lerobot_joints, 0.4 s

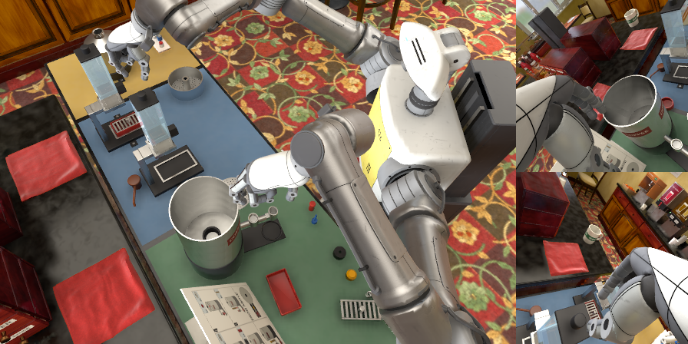R joints 114 36 -75 73 79 -90 70, 752 -30 450, 2 0 -100, 99 -17 2, 18, tips 15 26 134, 16 75 135, 7 47 80, -11 44 71. L joints 132 97 -83 119 -76 93 -125, 414 281 442, 0 0 -100, -100 -10 0, 77, tips 11 -5 134, 26 -97 136, 7 -98 135, -11 -43 71. Torso joints 594. Base. Camera 411 625 1076, 3 -53 -85, -100 -6 0
{"right_j1.pos": 114.1, "right_j2.pos": 36.4, "right_j3.pos": -74.7, "right_j4.pos": 73.3, "right_j5.pos": 79.2, "right_j6.pos": -89.8, "right_j7.pos": 70.1, "right_grip.pos": 18, "right_thumb_x.pos": 14.6, "right_thumb_y.pos": 26.4, "right_thumb_z.pos": 134.4, "right_index_x.pos": 16.1, "right_index_y.pos": 75.0, "right_index_z.pos": 135.0, "right_middle_x.pos": 6.8, "right_middle_y.pos": 47.0, "right_middle_z.pos": 79.9, "right_ring_x.pos": -10.6, "right_ring_y.pos": 43.6, "right_ring_z.pos": 71.2, "left_j1.pos": 131.8, "left_j2.pos": 96.9, "left_j3.pos": -82.9, "left_j4.pos": 118.8, "left_j5.pos": -76.3, "left_j6.pos": 92.6, "left_j7.pos": -124.7, "left_grip.pos": 74, "left_thumb_x.pos": 11.1, "left_thumb_y.pos": -4.7, "left_thumb_z.pos": 134.1, "left_index_x.pos": 25.9, "left_index_y.pos": -97.5, "left_index_z.pos": 135.6, "left_middle_x.pos": 6.5, "left_middle_y.pos": -97.8, "left_middle_z.pos": 135.4, "left_ring_x.pos": -10.7, "left_ring_y.pos": -43.4, "left_ring_z.pos": 71.1, "t1.pos": 594.1, "forward.pos": 0.0, "left.pos": 0.0, "turn_left.pos": 0.0}

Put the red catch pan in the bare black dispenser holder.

{"right_j1.pos": 114.1, "right_j2.pos": 36.5, "right_j3.pos": -74.7, "right_j4.pos": 73.3, "right_j5.pos": 79.2, "right_j6.pos": -89.8, "right_j7.pos": 70.1, "right_grip.pos": 44, "right_thumb_x.pos": 11.0, "right_thumb_y.pos": 5.1, "right_thumb_z.pos": 135.9, "right_index_x.pos": 19.2, "right_index_y.pos": 98.0, "right_index_z.pos": 137.6, "right_middle_x.pos": 5.3, "right_middle_y.pos": 62.0, "right_middle_z.pos": 114.3, "right_ring_x.pos": -10.6, "right_ring_y.pos": 43.5, "right_ring_z.pos": 71.5, "left_j1.pos": 131.8, "left_j2.pos": 96.9, "left_j3.pos": -82.9, "left_j4.pos": 118.8, "left_j5.pos": -76.3, "left_j6.pos": 92.6, "left_j7.pos": -124.6, "left_grip.pos": 74, "left_thumb_x.pos": 11.3, "left_thumb_y.pos": -4.4, "left_thumb_z.pos": 134.1, "left_index_x.pos": 25.9, "left_index_y.pos": -97.6, "left_index_z.pos": 135.6, "left_middle_x.pos": 6.5, "left_middle_y.pos": -97.0, "left_middle_z.pos": 135.5, "left_ring_x.pos": -10.7, "left_ring_y.pos": -43.4, "left_ring_z.pos": 71.1, "t1.pos": 594.1, "forward.pos": 0.1, "left.pos": -0.1, "turn_left.pos": 0.0}
